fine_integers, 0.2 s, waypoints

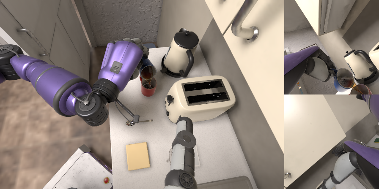R 625 -360 480, 94 -1 -35, -1 -100 0, 168, tips 26 -19 216, 37 182 218, 7 183 219, -22 184 213, -49 181 180. L 892 14 203, 74 14 -66, -64 -16 -75, 0, tips 25 -73 216, 37 -90 218, 6 -94 219, -22 -90 213, -48 -93 191. Camera 536 -227 726, 36 23 -91, 60 -80 4
62457,-36008,48009,25757,-66,17875,16800,2616,-1851,21619,3687,18234,21832,694,18310,21929,-2193,18379,21282,-4907,18073,18003,89233,1383,20348,-18787,14954,-7109,0,2543,-7268,21603,3735,-8997,21776,632,-9443,21883,-2172,-9017,21297,-4843,-9314,19121

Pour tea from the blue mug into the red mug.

62414,-36012,48029,25756,-74,17892,16800,2613,-1848,21619,3689,18233,21832,691,18310,21930,-2195,18379,21282,-4908,18072,18004,89094,1244,20565,-18561,14860,-7116,0,2556,-9966,20507,3481,-7541,21146,795,-7938,21093,-2174,-9014,21300,-4849,-9309,19122
